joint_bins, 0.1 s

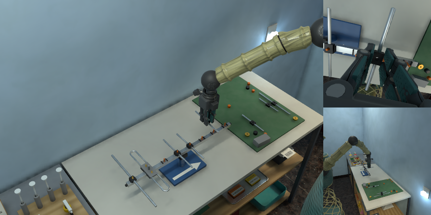R joints 138 19 30 100 -43 -55 55, 758 -135 1004, 1 -1 -100, -26 -97 1, 21. Torso joints 597. Base. Camera 51 966 2231, 50 -55 -67, -74 -67 0

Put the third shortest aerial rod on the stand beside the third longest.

128 127 129 128 129 128 126 1 128 128 128 128
